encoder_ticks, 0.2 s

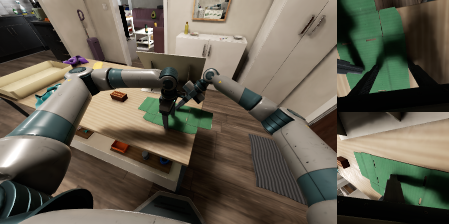R joints 71 20 -69 80 -78 75 -110, 634 59 18, -19 62 -76, -34 -77 -54, 0. L joints 85 29 -86 115 85 -93 -15, 529 84 16, 4 -1 -100, -98 18 -4, 91. Torso joints 531. Base. Camera 130 15 498, 68 13 -72, 19 -98 0
2860,2273,1263,2955,1160,2906,796,0,3020,2379,1069,3356,3011,994,1880,91,531,0,0,2048

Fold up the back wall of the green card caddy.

2854,2267,1253,2947,1149,2905,796,0,3018,2383,1069,3370,3003,995,1890,90,530,0,0,2048
